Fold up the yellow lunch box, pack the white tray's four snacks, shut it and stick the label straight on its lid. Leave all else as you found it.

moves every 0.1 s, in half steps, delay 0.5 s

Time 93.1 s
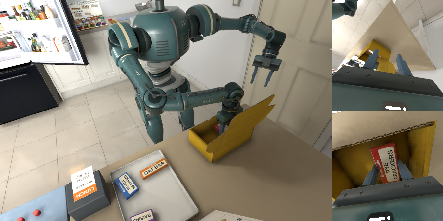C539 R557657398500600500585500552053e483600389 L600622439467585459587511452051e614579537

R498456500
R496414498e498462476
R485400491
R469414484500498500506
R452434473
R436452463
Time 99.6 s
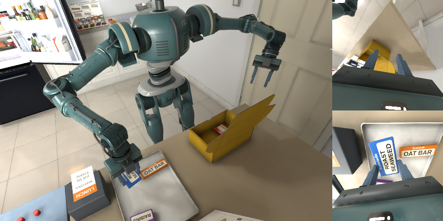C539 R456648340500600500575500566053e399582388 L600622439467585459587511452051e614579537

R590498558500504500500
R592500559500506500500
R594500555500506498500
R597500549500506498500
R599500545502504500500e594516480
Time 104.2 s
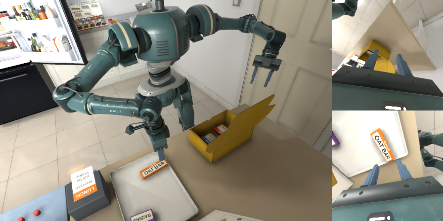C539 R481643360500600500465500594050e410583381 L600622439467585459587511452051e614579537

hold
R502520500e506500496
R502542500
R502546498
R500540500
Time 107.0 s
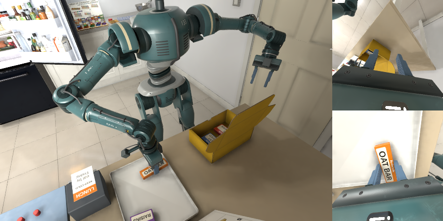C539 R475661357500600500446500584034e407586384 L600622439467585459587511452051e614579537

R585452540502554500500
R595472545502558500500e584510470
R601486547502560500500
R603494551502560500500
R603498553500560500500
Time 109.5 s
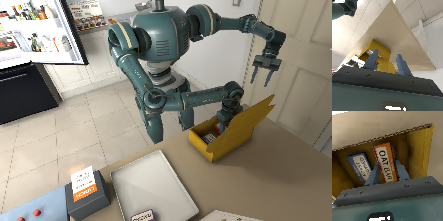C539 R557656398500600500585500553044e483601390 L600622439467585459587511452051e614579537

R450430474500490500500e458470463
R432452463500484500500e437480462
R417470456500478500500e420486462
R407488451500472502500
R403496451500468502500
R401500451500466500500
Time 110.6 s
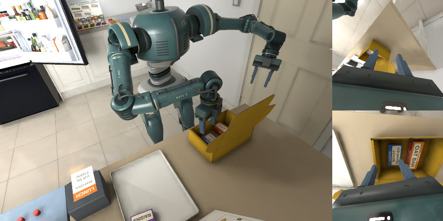C539 R530636383500600500569500573060e459592376 L600622439467585459587511452051e614579537

R423500428500466502500e431474509
R431500419500466502500e449472507
R440500410500466500500
R445500404500466500500
R449498402498468500500
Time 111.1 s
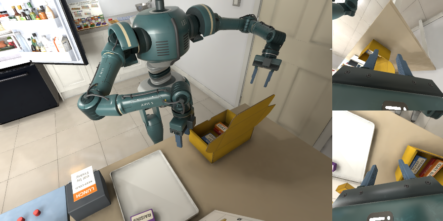C539 R504636369501600500544500590060e432589375 L600622439467585459587511452051e614579537

R449500402498468500500
R449506404498466500500
R450512406498466500500
R454524411498466500500
R456536413498466500500
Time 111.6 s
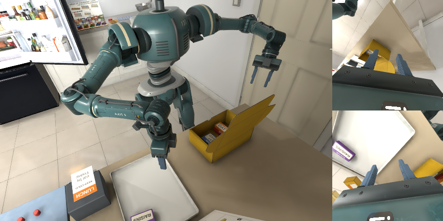C539 R487636346500600501514499599060e419583377 L600622439467585459587511452051e614579537

R458554419498468502500
R463560427498470502500
R479544456498480502500
R493518483
hold
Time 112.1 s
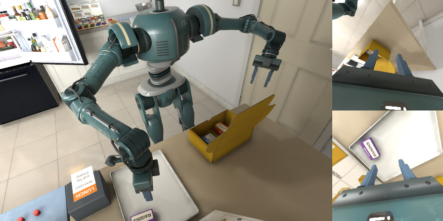C539 R474639322501600501485499599060e421582376 L600622439467585459587511452051e614579537

hold
hold
hold
R502522498
R502542496
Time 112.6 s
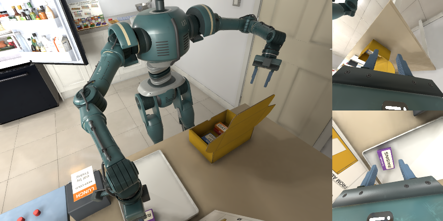C539 R467649310500600500468500595060e431585374 L600622439467585459587511452051e614579537

R502548496
R500538496
R502532500
R500526500
hold
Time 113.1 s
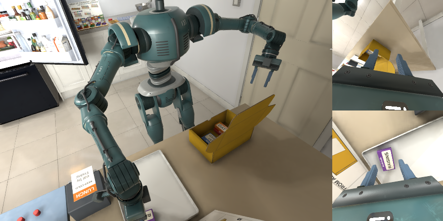C539 R468650310500600500468500595060e431585374 L600622439467585459587511452051e614579537

R500504500
hold
R498500500500498500496
hold
R500500500500500500496
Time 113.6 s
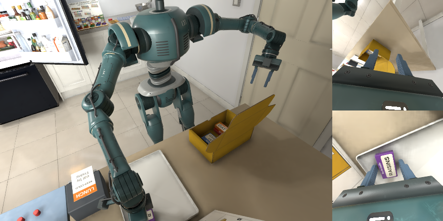C539 R468661309500600500468500595060e435589375 L600622439467585459587511452051e614579537

hold
R500500500500500500496
hold
R500500500500500500496
hold
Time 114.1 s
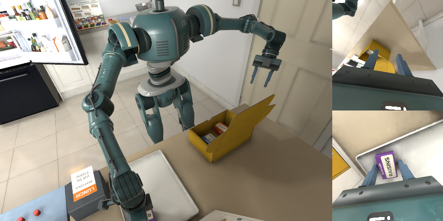C539 R468661309500600500467500594052e436589375 L600622439467585459587511452051e614579537

R500500500500500500496
hold
R500500500500500500496
hold
hold
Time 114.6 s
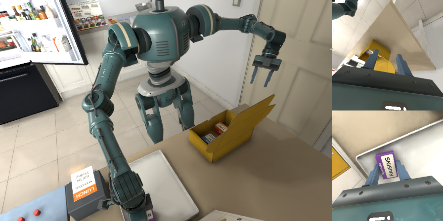C539 R468661309500600500467500594045e436589375 L600622439467585459587511452051e614579537

hold
R505458510500504500505e474478498
R511416521500510500500e452462499
R520400535500518498500e448464500
R526414552502524498500e454470503
R535432569502532500500e457480507
R542450583502538500500
R548470592502540500500
R551484596502542500500
R553494600502542500500
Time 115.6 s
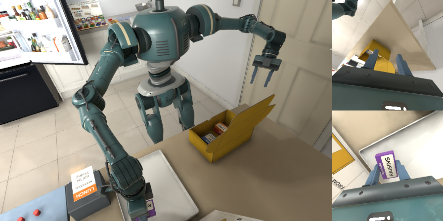C539 R470648313500600499474501596044e428584375 L600622439467585459587511452051e614579537

R553498602502542500500
R555500602502542498500
R557500602502540498500
R562500595502540500500e533512492
R568500587502540500500
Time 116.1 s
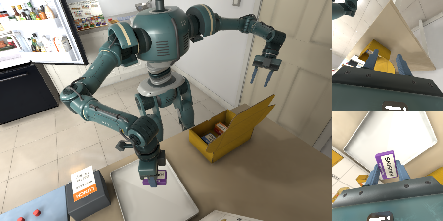C539 R480636332500600499502501600044e419582377 L600622439467585459587511452051e614579537

R579500574502542500500
R588500564502542500500
R596500557502540500500
R601500549500540498500
R599508547500538498500
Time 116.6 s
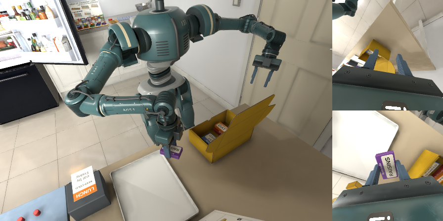C539 R495636360500600499542501591044e423586376 L600622439467585459587511452051e614579537

R595516545500532500500
R579534540500524500500
R564550531500518498500
R543566521500510498500e535524518
R525570514
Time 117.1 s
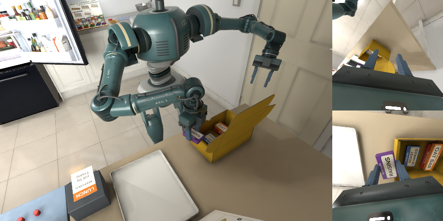C539 R519636377500600500572500569044e445591375 L600622439467585459587511452051e614579537

R510566507
R502554502500500500510
R500532500
hold
hold
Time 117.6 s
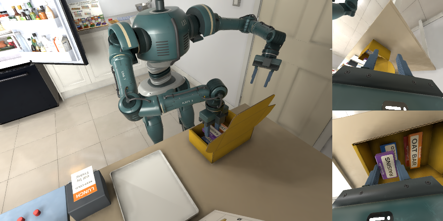C539 R538646386500600500585500553044e464597379 L600622439467585459587511452051e614579537

hold
hold
R496456498500500498500 L501494458495512510490
R492414495500498498486 L502486416489524519500
R481406489500492494500 L501482396486528525500
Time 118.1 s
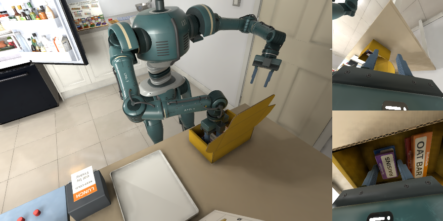C539 R539657387500600500585500553054e465602382 L600622439467585459587511452051e614579537

R463422483501486490500 L501482398486528525500
R444440474499480484500 L501480400484528523500
R434454465497472480500e397476481 L501480400484528523500
R431468457498466474500 L503482400485528521500
R435474453500462470500 L502482408487526521500
R439480452500460468500 L500488440491516513500
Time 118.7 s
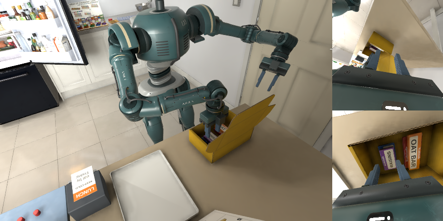C539 R538646386501600500584499554045e462597379 L601620428455580459580515442041e615592521

R443480448498456466500
R447480448498454466500
R453478449498454466500
R467478450499456464500
R485476451497456464500 L502502498500500500500
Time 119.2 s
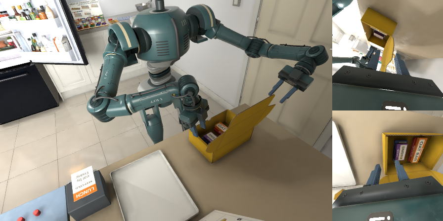C539 R521632377522597502565483574040e435592376 L602615400427560466555522420041e610596485

R507472454497454464500
R525470458497454464500
R535470458497454464500 L500500500
R537470458496454466500
R537470458498454466500
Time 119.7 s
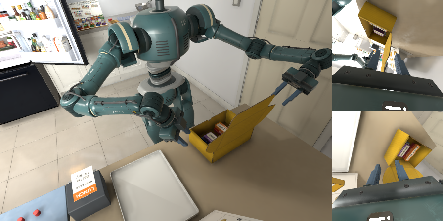C539 R509627365546588514527471592040e413589381 L602614397425558467553521418041e609595481

R535470460498456466500
R524482474498472478500
hold
R500500498498500498500
hold
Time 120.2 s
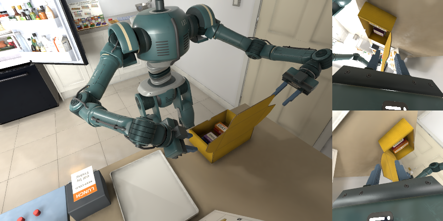C539 R514619352562568539474472592040e424593378 L602614397425558467553521418041e609595481

hold
hold
hold
R515514511500500502484 L483514491500502500483
R531528522502502502500 L465528482
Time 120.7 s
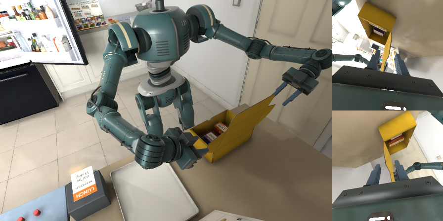C539 R519615346563558552451479584040e438592375 L602615397425558467553521418041e609595481

R538536529 L459536479502502500500
R534532524e508512505 L463532481
R530528524 L465528484
R527522520 L467524486
R515516513 L480516493
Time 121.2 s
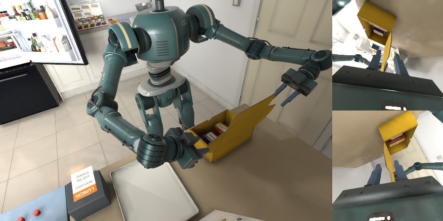C539 R520616347563558551451479585036e438593376 L601615397425558467553521418036e609596481

R506506504
hold
R498500500500500500476 L500498500500500502476
L500500500
R500500500
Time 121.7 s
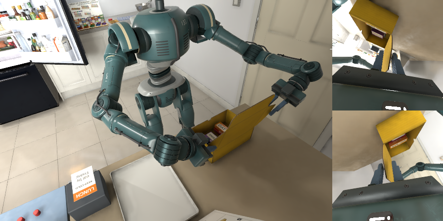C539 R530624354563558551451478585024e440597377 L590624392425558468552522417024e605600479

hold
hold
hold
hold
hold
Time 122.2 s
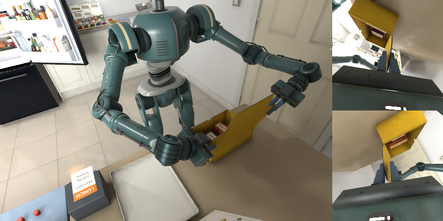C539 R530625354563558551452478585010e441597377 L590624391424557468552522417004e605601478

hold
hold
L500498500
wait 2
R498498506498516502500 L496498504498486496500e512506533
R495498510494530504500 L491496509499470492500
R493498516492536503500 L487496513497464490500
R493498516492536503500 L487496513497464490500
R495498516492536503500 L489498509497464490500
R495498516494536504500 L489498511497464490500
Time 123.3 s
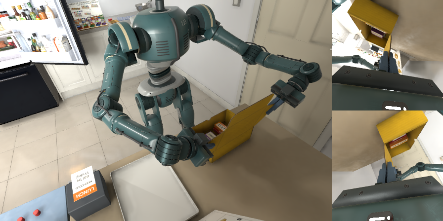C539 R530625354564558551452478585002e441597377 L590624391425557467553523418002e605601479

R497500516494536504500 L487498511497464490500
R497502516492536501500 L487500511497464490500
R497502518492534501500 L487500509495464490500
R497502518492534499500 L485502509493464489500
R497504518492534499500 L485502509493464489500
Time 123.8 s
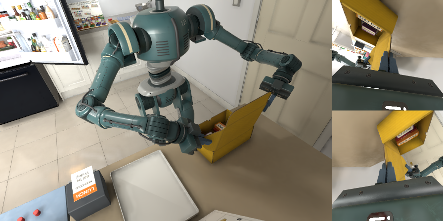C539 R528624357574562525480485597002e424599381 L588623394442562447576516437002e609605496

R497504518492534499500 L483502509493464491500
R499506518492534497500 L483502509493466491500
R501506518492536497500 L483504507491466491500
R501508516494536496500 L484504505491466491500
R501508516494534496500 L484504505490466493500
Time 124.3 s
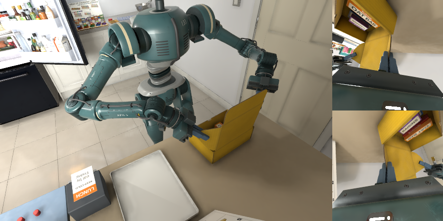C539 R527624362578562491515495599002e413597385 L584623397472562427595507469002e609605509

R503510516494534496500 L484506503488466493500
R503510516494534494500e538554525 L482508503488466493500
R503510514494536494500e542554529 L482506503488466493500
R505510514496536494500e548554531 L482506501488466495500
R505512514497534492500 L484506501488466497500
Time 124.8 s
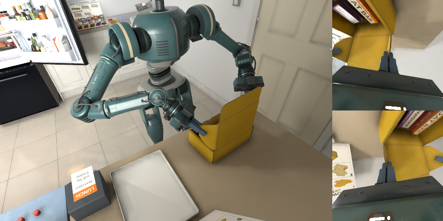C539 R527624367573556461546502589002e413605390 L579623400502557418600500502002e604613513

R505512514497534492500 L484508501486466497500
R505512514495532490500 L484508501486468497500
R505514514493530489500 L484510501484470495500
R501518514489526485500 L484514503478476492500
R499520516483520485500 L483516507475482490500e462516521
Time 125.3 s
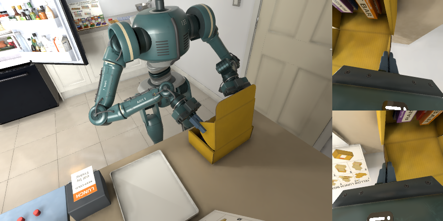C539 R528625371560546434573503568002e423619398 L575624401531548418594498534002e589627509

R495524516479512485500 L485518511473490486500e480508535
R493526516475504484500 L489520513471496482500e489504539
R491528513471498486500e469502512 L489522515471502478500
R491528513471496488524e472498506 L491522513473506478500
R493520510482496493500 L493514508483506485500
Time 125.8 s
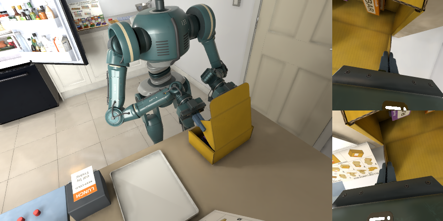C539 R529627375545531416589497546002e433631409 L572627402555532423581503559002e572637507

R498510504494498500500
hold
hold
hold
R496500506
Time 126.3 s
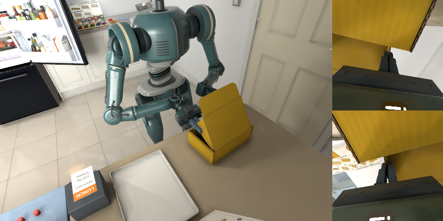C539 R527633379546503411589494546010e428633415 L570632405559503419581505559002e569638516

R478498535
R456498563500500502524
R440498558500498502500 L500500502
R432496525500494504500
R437492484501488510500e420446466
R449484450503484516500e424424443
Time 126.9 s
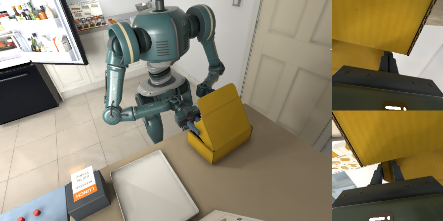C539 R526633379547502412588495546026e427633415 L569632405558502419581505558002e570637517

R471474428505478520500e435408427
R492466419506470526500e445398424
R509460424508464533500e459394425
R518456437510462535500e473396434
R519456457510460535500e480398446
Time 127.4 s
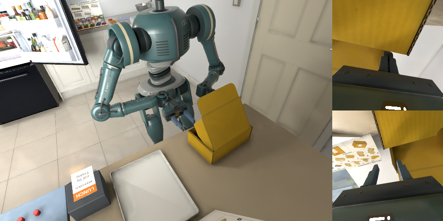C539 R512632388551505414586498551050e411627417 L569632406558502419581505558002e570637518

R518460475510460535500e487406457
R515464489510462535500
R512464497510462535500
R514466503510462533500
R518464507508462533500
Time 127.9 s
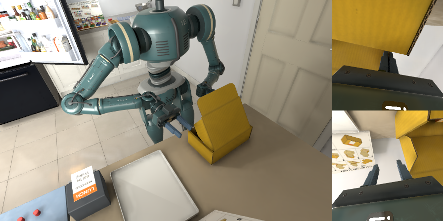C539 R509624370567522429570513570050e399602398 L569632406558502419581505558002e570637518

R519464513510462535500
R525464520509458537500
R532464526509456539500
R544468535509456539500
R555472542509458537500
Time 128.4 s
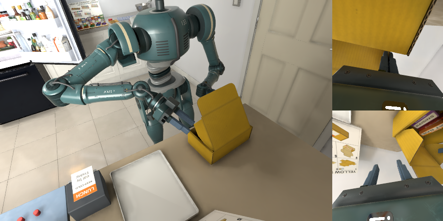C539 R513614365575549457536524590050e398581389 L569632406558502419581505558002e570637518

R569478549509460537500
R580486554510462535500
R590492556508468529500
R594496557504474522500
R596500557503480518500e634480507
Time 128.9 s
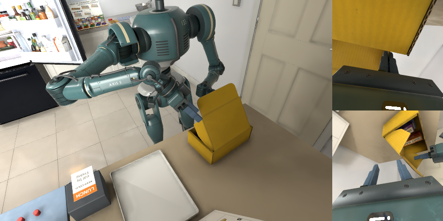C539 R521604370563577491489520597050e413574378 L569632406558502419581505558002e570637518

R598504557503486512500e623478517
R600506557501492508500 Le496502500
R591508550502494506500
R556504530
hold
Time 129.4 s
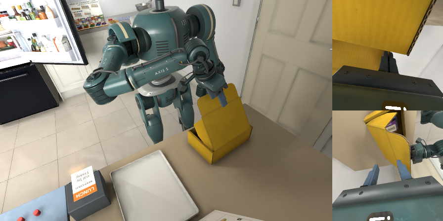C539 R540600383540591512457506590050e450569370 L569632406558502419581505558002e570637518

hold
R498500498
hold
hold
R492508505500498500500
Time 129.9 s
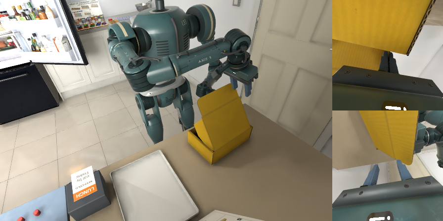C539 R565602397528594518447499585050e477565377 L569632406558502419581505558002e570637518

R481522517500496500500
R474532524500494500500
R476536526
R478542523498498500500
R483550519496498498500
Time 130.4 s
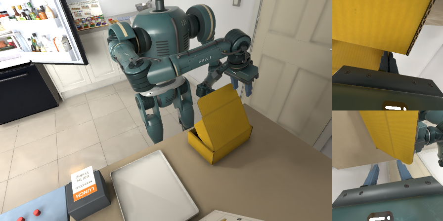C539 R565602397529594518447500585050e477565377 L569632406558502419581505558002e570637518

R489554511
R496552502496500500500
R503552492500500504500
R507550484508500507500
R507540484510498507500
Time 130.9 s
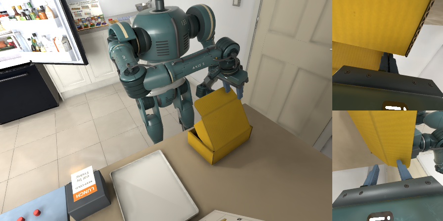C539 R560608402529594519445500584050e472569375 L569632406558501419581504558002e570637518

R505524490
hold
hold
R498498504494500500500
R491486511490500495500
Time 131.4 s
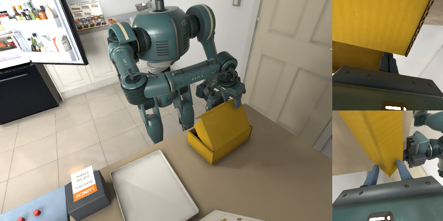C539 R560621402528594521445498583050e472576375 L569632406558501419581504558002e570637518

R487472517490500495500
R487464519
R491472513500500500500
hold
R500498502
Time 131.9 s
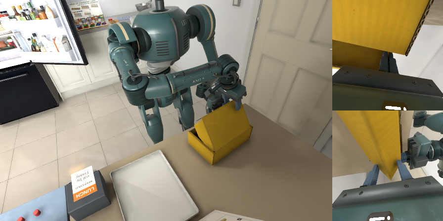C539 R560621402528594520444499583051e472577376 L569632406558502419581504558002e570637518

hold
R500500500
L500500500498500500516
hold
hold
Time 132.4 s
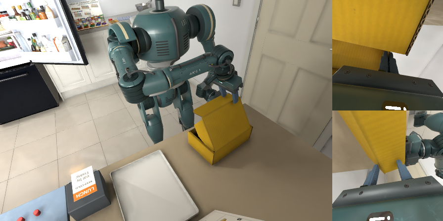C539 R558615405530594518444502583050e470574375 L569632406558502419581504558002e570637518

hold
hold
Le510496495
Le525492488
Le533488482
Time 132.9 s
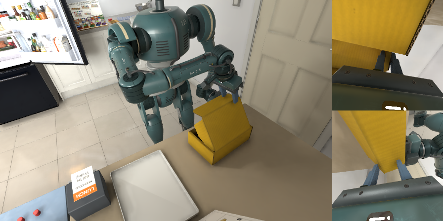C539 R558615405530594518444502583050e470573375 L569632406558502419581505558018e570637518

L489500515502498500500e523492494
L463500546504496500500e495500518
L453504569508496501500
L471512572516500501500
L506520561528506502500
L539526543538512501500e548462555
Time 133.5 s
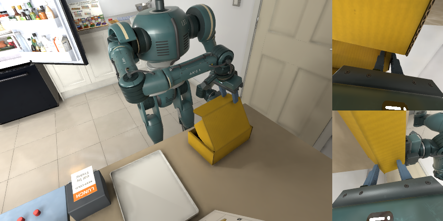C539 R558615405530594518444502583050e470574375 L569632406558501419581505558018e574636516

L561522522544518497500e574448537
L570514499545526491500
L574504477543532487500
L573496457541534483500
L568490445539538481500
